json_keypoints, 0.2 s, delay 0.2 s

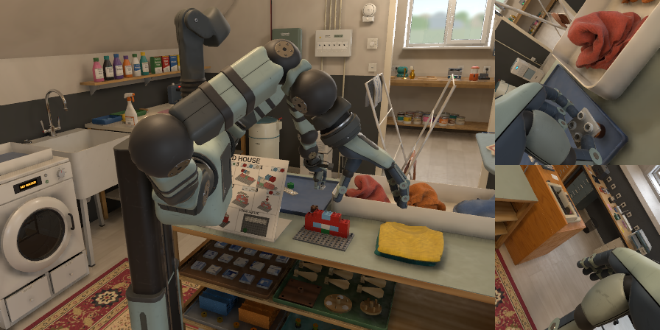R 435 -357 441, 0 0 -100, 100 0 0, 81, tips 13 -10 103, 18 89 104, 3 90 105, -11 90 102. L 413 448 140, 1 -1 -100, -40 -92 1, 17, tips 14 -19 91, 14 -58 92, 6 -38 54, -8 -35 48. Base. Camera 311 -975 701, -12 94 -31, 99 12 -2
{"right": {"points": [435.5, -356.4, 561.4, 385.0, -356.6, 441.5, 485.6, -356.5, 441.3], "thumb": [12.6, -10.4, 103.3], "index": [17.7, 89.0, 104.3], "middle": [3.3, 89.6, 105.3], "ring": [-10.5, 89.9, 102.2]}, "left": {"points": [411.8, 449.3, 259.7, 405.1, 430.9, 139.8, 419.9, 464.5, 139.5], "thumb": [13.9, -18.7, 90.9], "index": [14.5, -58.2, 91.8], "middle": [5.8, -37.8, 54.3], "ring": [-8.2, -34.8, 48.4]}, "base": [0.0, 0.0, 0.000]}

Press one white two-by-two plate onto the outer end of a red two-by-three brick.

{"right": {"points": [435.4, -357.3, 561.2, 384.7, -357.4, 441.4, 485.3, -357.3, 441.1]}, "left": {"points": [378.9, 374.8, 235.4, 375.3, 363.9, 115.5, 383.7, 383.8, 115.4], "thumb": [13.8, -21.4, 89.4], "index": [15.1, -53.2, 90.3], "middle": [5.8, -37.8, 54.2], "ring": [-8.2, -34.8, 48.3]}, "base": [-0.2, 0.0, 0.000]}
